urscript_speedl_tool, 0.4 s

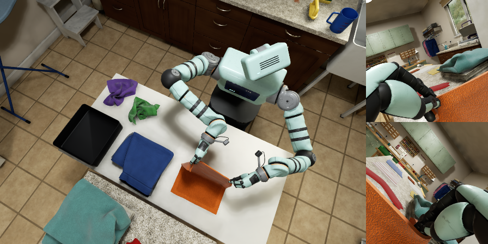R 65 944 180, -32 84 -43, -50 -54 -68, 0, tips 10 40 103, 17 34 102, 2 45 108. L 227 942 96, -66 75 2, 58 48 66, 0, tips 17 -40 103, 18 -46 106, 5 -26 98. Base. Camera 2014, 1 93 37, 100 -1 0

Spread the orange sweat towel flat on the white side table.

speedl(in_tool([-0.020, -0.176, 0.045, 0.16, 0.11, -0.16]), a=5) # right
rq_move(255) # right
set_thumb([0.000, 0.000, 0.000]) # right
set_index([0.000, 0.000, 0.000]) # right
set_middle([0.000, 0.000, 0.000]) # right
speedl(in_tool([0.001, 0.169, 0.069, -0.17, 0.01, -0.01]), a=5) # left
rq_move(255) # left
set_thumb([0.000, 0.000, 0.000]) # left
set_index([0.000, 0.000, 0.000]) # left
set_middle([0.000, 0.000, 0.000]) # left
set_base([0.000, 0.000, 0.000])
